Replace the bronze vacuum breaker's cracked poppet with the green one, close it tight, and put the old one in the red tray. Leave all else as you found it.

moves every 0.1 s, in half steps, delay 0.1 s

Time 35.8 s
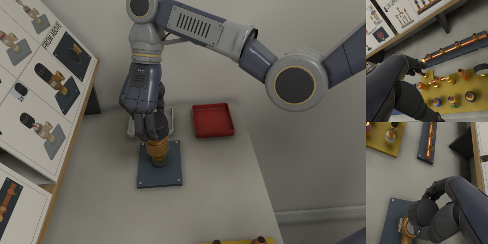C541 R484610373506598516466517408050t514513624i524578626m506579625r490543556l478542551e549574354 L535584277500600500594500534096t515512623i521394624m504394625r487393622l472396602e615586277

R532548421500550500500t503527495
R528558430500552500500
R521566448500542500500
R513568465500528500500
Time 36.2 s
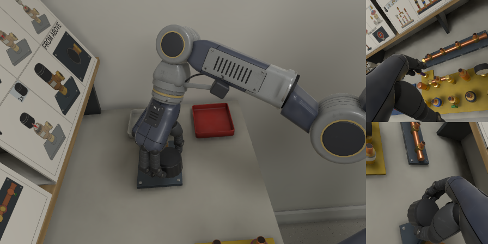C541 R490621356511598513434517427050t515513625i524578626m506578625r490543556l478542551e564587339 L535584277500600500594500534096t515512623i521394624m504394625r487393622l472396602e615586277

R507564479500522500500
R506558490500518500500
R503550497500514500500
R504540499500512500500
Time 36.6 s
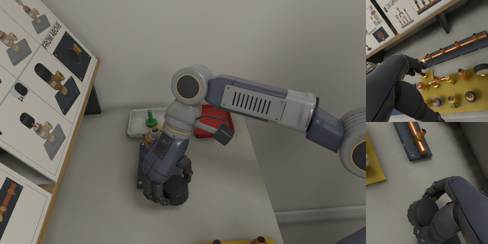C541 R492637351515598510421518442050t515513625i524578626m506578625r490543556l478542551e574591337 L534584277500600500594500534096t515512623i521394624m504394625r487393622l472396602e615586277

R502528499501510502500
R502518499501506502500
R501508498
hold
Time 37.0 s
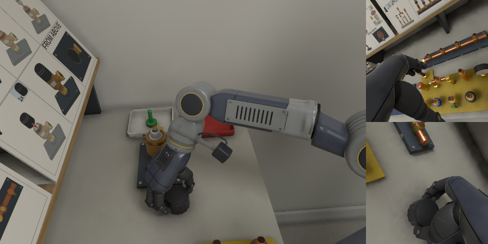C541 R492643351515598510417518447050t515513625i524578626m506578625r490543556l478542551e576592337 L535584277500600500594500534096t515512623i521394624m504394625r487393622l472396602e615586277

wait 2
Rt501514498i499493499m500493498
R504496499t500501500i500499500m500499500
Rt500499500i500502500m500502500
R502492499t500498500i500503500m500503500
